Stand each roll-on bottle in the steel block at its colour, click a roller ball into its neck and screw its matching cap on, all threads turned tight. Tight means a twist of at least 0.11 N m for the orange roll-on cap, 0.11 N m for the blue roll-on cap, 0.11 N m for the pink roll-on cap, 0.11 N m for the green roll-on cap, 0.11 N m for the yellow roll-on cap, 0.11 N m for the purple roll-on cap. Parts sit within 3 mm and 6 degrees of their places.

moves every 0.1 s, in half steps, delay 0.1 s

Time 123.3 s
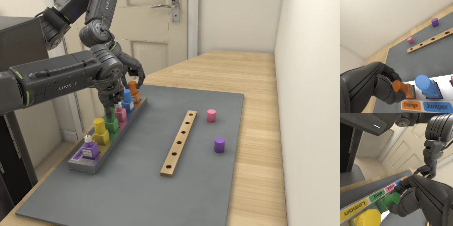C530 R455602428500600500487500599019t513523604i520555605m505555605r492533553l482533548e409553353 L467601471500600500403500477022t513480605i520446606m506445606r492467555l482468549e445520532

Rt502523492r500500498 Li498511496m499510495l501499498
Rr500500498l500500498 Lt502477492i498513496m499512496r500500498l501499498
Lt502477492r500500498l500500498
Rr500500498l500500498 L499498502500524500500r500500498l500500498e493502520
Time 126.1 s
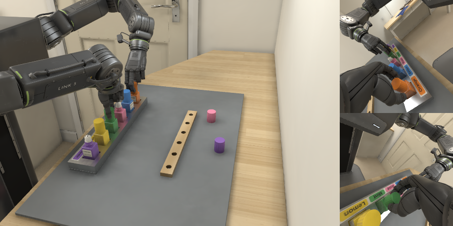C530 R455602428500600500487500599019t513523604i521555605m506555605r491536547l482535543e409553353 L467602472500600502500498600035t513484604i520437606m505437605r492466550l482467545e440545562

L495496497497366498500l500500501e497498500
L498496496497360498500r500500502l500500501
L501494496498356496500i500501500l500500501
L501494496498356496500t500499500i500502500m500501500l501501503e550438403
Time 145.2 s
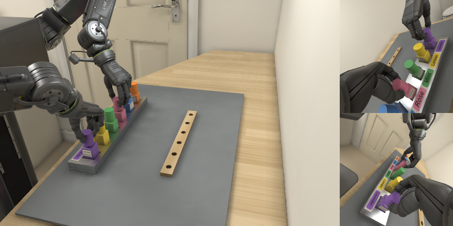C530 R446601398499600498558502582019t512523604i520555605m506555605r492534551l483533546e374545337 L458601443499600502440498580020t513477604i520444605m505445605r491466551l482467546e448523530

R495500504501616498500r500500498l500500498 L501500498496616499500r500499498l500500498
R496498502501616498500 L501500498496616499500
R498500503500620497500e543448533 L502500501497622500500
R499500502500630497500r499501498l500501499 L499500502498630503500r500499498l500499499
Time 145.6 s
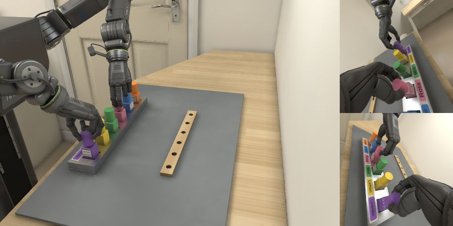C530 R446601399498600500596502527019t512523604i520555605m506555605r492534549l483533544e375537340 L459601443501600501504499600019t513477604i521444605m505445605r492465549l482467544e454539536

R499498502498638496500e597432570 L497498500498638503500e545592446
R498498503497642498500e610412604 L497500500498644503500
R498498503497630498500t502516496i499493498m499491497e597398626 L497498500498632503500t501485496i498507498m500507498e531538407
R499498502497588498500t500504499i500498499m500498499e563414605 L496498502499590504500t500497500i500502500m500502500
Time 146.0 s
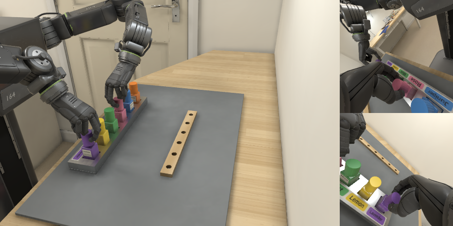C530 R446601399499600501587501451019t512523604i520555605m506554605r491534548l482534543e390524354 L459601442501600500573499568019t513477604i521444605m505445605r492464547l482466543e461552526

Rt500499500i500501500m500501500r500500501 L496498502t500501500i500499500m500499500r500500501
R497498500t500499500i500502500m500502500 Lt500501500i500499500m500499500
Rt501499500i500502500m500502500 Lt500501500i500498500m500498500
Rt501498500i500502500m500502500 Lt500502500i500497500m500497500
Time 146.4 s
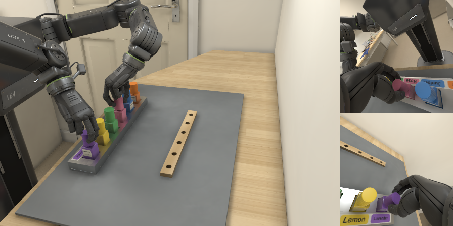C530 R446601399500600500570500429024t511520605i520557605m506557606r491534548l482534543e394518361 L459601443499600500590501544024t513479605i521442605m505444605r492464548l482466543e462552521

Rt501494500i500506500m500506500r500500501l500500501 Lt500505500i500495500m500494500r500501501l500500501
Rt500495500r500500503l500498502 Li499497500r500502503l500501504
Rt500497500i500503500l500499504 Li499498500r500501502
Lr500500502
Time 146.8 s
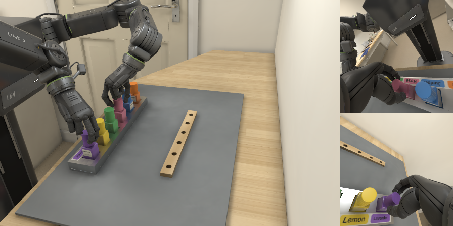C530 R446601399500600500570500429034t512516605i520563605m506562606r492534550l482533545e394518361 L459601443499600500590500544033t513483605i520438605m506438605r492466550l482467546e462552521

R499500502500468500500r500500502e478506480 L498500499500466497500r500500502
R499500502500422500500l500500501e445540432 L498500499500422497500l500500501e485478560
R496498502502382501500r500500502l500500501e418594384 L497498500500382497500r500500502
R496498502500364500500l501500501e406642362 L496496502500364500500l501500501
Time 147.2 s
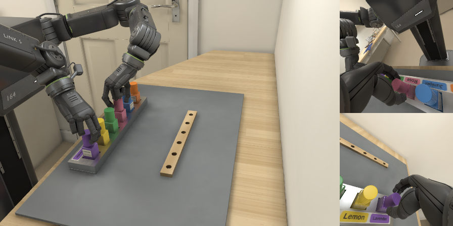C530 R446601399499600500586501448035t512515605i520563605m506563606r492534553l482533548e387523353 L459601442501600501576499565034t513484605i520438605m506437605r492466552l482467547e460549528

R498498496501364498500r500500502l501500501e410654384 L496496499497364500500r500500502l501500501
R500500493500372497500l500500501 L497498500497372500500l500500501
R502500494502380497500l500500501 L496498499497382500500r500500502l500500502
R501496498502390497500 L496496502497392500500e438370459
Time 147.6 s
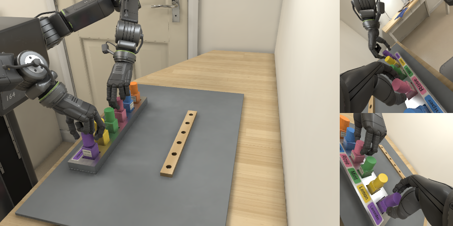C530 R446601399498600499597502522035t512515605i520563605m506563606r492534555l482532549e374543337 L459602442501600502508498600034t513484605i520438605m505437605r492466554l482467549e452532534

R502496501505398496500e491548484 L495496504497398500500e458412459
R502496501504398498500 L495498504497398500500e491472472
R502498501501384498500 L500498500497384500500
R502500501501370498500 L501496498497368498500
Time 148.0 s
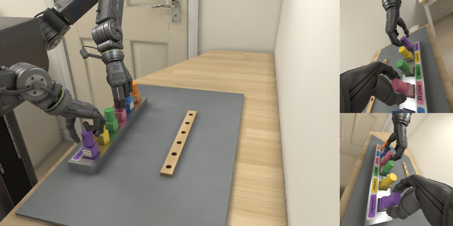C530 R446601399499600499561501580035t512515605i520563605m506563606r492534555l482532550e375550336 L458602443499600502443498582034t513484605i520438605m505437605r492466556l482467550e447522528

R500498503503360500500 L502496497498358496500
R499498504503358500500e596506533 L500496497498358496500e487464372
R499496504503364500500e600496543 L498496499500366497500
R498496506503374500500t500501500m500498499e595462556 L497498500500376497500t500499500m500501500e463462374
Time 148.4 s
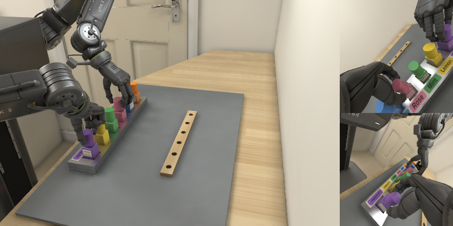C530 R446601398500600499495501600035t512515605i520563605m506563606r492534555l482532550e389552340 L459601442499600500403499526034t513484605i520438605m505437605r492466556l482467550e446517510

R498496506503408500500t500505500i500496500m500494499e568448552 L496498502501408498500t500495500i500504500m500505500e463470403
hold
R499498502t500505500i500496500m500495500 Lt500495500i500504500m500505500
Rt500504500i500496500m500496500 Lt500496500i500504500m500505500
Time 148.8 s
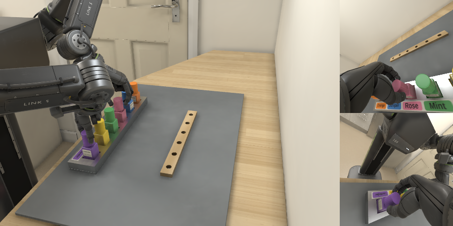C530 R446601399500600501448499585026t512519605i520559605m506558605r492534555l482532550e397546346 L458601442500600500403500477026t513480605i520441605m505442605r492466556l482467550e441513498

Rt500505500i500496500m500496500 Lt500495500i500504500m500505500
Rt500499500i500496500m499500500 Lt499500500i500505500m499500500
R499500502498534499500t500503499i500499499m500499499 L499500502500534500500t500493498i500502499m500503498
R497500500498580499500t501513497i499496499m500494498r500500499l500501499e443494470 L499500502500580500500t501483495i499506498m500507497r500500498l500500498e514504568
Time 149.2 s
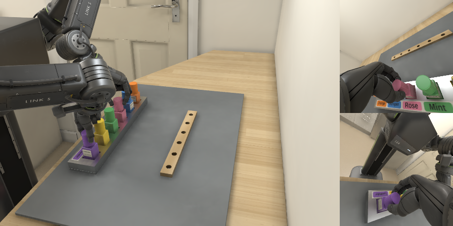C530 R446601399500600501448499585023t512520605i520556605m505556605r492534555l482532550e397545346 L458601442500600500403500477023t513480605i520444606m505444606r492466556l482467550e442513499

R497500500498618499500t502519494i499493498m500492497r500500498l501500498e413504454 L498500503500618500500t502479493i499508497m500509496l501500498
R497498500500636500500t503518494i499492498m499491497l501500498 L498500503500636500500t501483495i499507498m500508497r500500497l501500498
R497498500503642500500t503519494i498490497m499489496r500500498l501500498 L498500503499642502500t501481494i498508498m500510497l501500498
R499498502503644500500t503521493i498489497m499488495r500500498l501500498e411504470 L498500503499644502500t501479493i498510497m499511496r500500498e524556629
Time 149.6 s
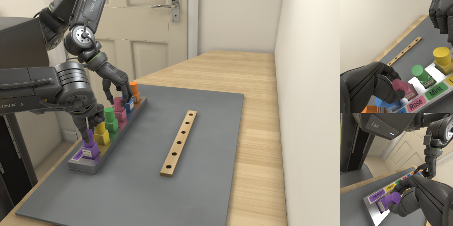C530 R446601399500600498510502599019t512524604i521556605m505556605r492534553l483533548e382545339 L458601442499600501409499540020t514477604i520444605m505444605r492466553l483467548e445517517

R498498503502636497500r500500498l500500498 L499500504497636500500t501478492r500500498l500500498
R498498503502624497500r500500498l500500498e455496491 L500500503496624499500i499511497r500500498l500500498e519558577
R498498503502614497500i498489497r500500498l500500498e482504495 L503498500496614499500r500500498e535588566
R498498503501614498500 L503498500496612499500r500500498l500500498
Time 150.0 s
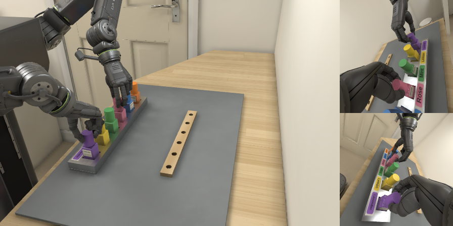C530 R446601399499600499576501565019t512524604i520556605m504555605r492534551l482533545e372545337 L458601443500600502463498593019t514476604i520444605m504445605r492466551l482467545e449526532

R500498503501618498500r500500498l500501499 L502500501497616500500
R499498502500624497500 L500500503497624500500r499499498l500499499
R499498502500632497500e585442549 L499500502499634502500
R499498502500640497500r500501499l500501499e604402585 L497500500498642503500e544582433
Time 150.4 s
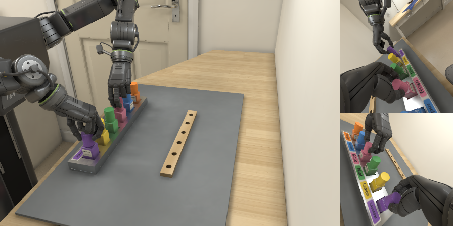C530 R446601399499600500600501502019t512524604i520556605m504555605r492534549l482534544e380541340 L459601443501600502528498596019t514476604i520444605m504445605r492465548l482466544e457546535

R499498502498644499500m500489496e609366627 L497500500498646503500t500480493r500499499l500499499e537556409
R499498502497616498500t502510497i499495498m500495498e583374629 L497498500498616503500t500490497i499505498m501505498
R498496499494572498500t501500500i500501500m500499500r500499501l500499501e546412595 L497498500499570502500t500501500i500499500m500500501r500501500l500501500
R498496499497502498500t500499500m500501500e497464529 L497498500500500500500m500499500r500501501l500501501e499494494
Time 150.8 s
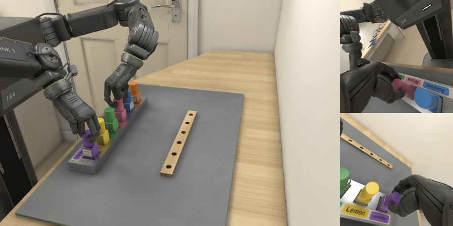C530 R446601399500600501576501434020t512523604i520556605m504556605r492535548l482534543e394522358 L459601442500600500586500551020t514477604i520443605m504444605r491465547l482465543e462553522

R497498498500436500500t500499500i500502500m500502500 L496498499501434498500t500501500i500498500m499499500e485474546
R497498500500388500500t500499500i500502500m500502500e421574401 L497498500501388498500t500501500i500498500m500498499
R496500502500364500500t500497500i500503500m500503500e406628376 L497498500500366500500t500503500i500497500m500497500
R498498499498362499500t500495500i500505500m500505500r500500502l500500501e409650385 L497498500497362500500t499506500i500496500m501494500r500500502l501501502
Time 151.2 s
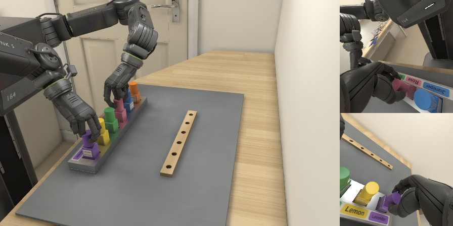C530 R446601400499600501593501464025t512521604i520559605m504558605r492534549l482533544e384529347 L459602443501600501563498578025t514479604i520441605m504442605r492466548l482466544e459547532

R499500494500368497500t501495500r500500503l501499502 L497498500497368500500t499505500m501496500l501502502
R500498493501376498500t501497500i500502500m501503500r500499503l501499504 L494496501496378499500t499503500r500500504l500501504
R501498498502388497500m501501500r500500502 L495496504497388500500l500500503
R503496500502396497500r500500502e491548484 L493498503497398500500r500500503e455404456
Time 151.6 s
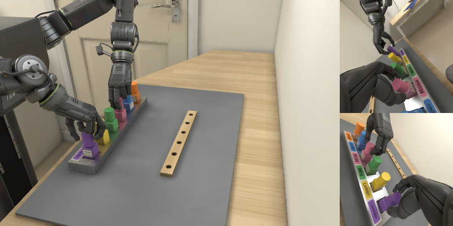C530 R446602399498600499592502538034t512516604i520563605m505563605r492533552l482532547e373545337 L459602442501600502492498600034t513484604i520437605m505437605r492466552l482468547e450527533

R503496500504398498500r500500502l500500501 L496498502499398502500l501500501e485460463
R502498501503384500500l500500501 L500498500497384500500r500500502l501500501
R503498502503370500500r500500502l500500501 L503496500497368498500l500500501
R501498506503360500500l500500501e584518522 L501496498498358496500l500500501e499472392
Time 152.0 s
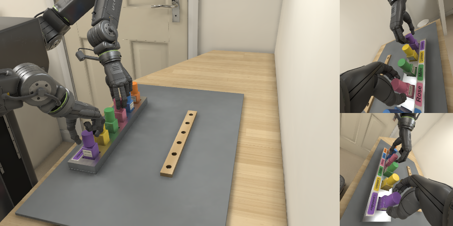C530 R446601398499600499553502585034t512516604i520563605m505563605r492533554l482532549e377551336 L458602443499600502436498577034t513484604i520437605m505437605r492466554l482468549e448521525

R499498504504358498500e596506533 L500496497498358496500e486462370
R498496503504364498500 L497496498500366497500e475464368
R498498506503374500500t500501500m500499500e593466555 L497498500500376497500t500499500m500501500e469470376
R498498506500408500500t500505500i500496500m500495500e571448552 L496498502501408498500t500495500i499504500m500505500
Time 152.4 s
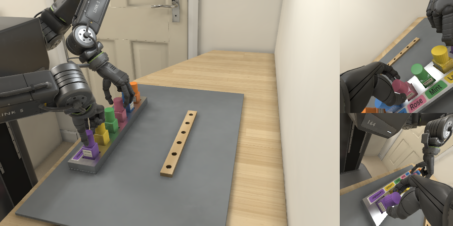C530 R446601399500600500476500597034t512516604i520563605m505563605r492533555l482532550e393551342 L459601442499600500400499508034t513484604i520437605m505437605r492466555l482468550e444515505

R499498504500448500500 L496498502501446498500
Rt500504500i500496500m500495500 Lt499496500i500504500m500505500
Rt500504500i500496500m500495500 Lt499496500i500504500m500505500
Rt500504500i500496500m500495500 Lt500496500i500504500m500505500
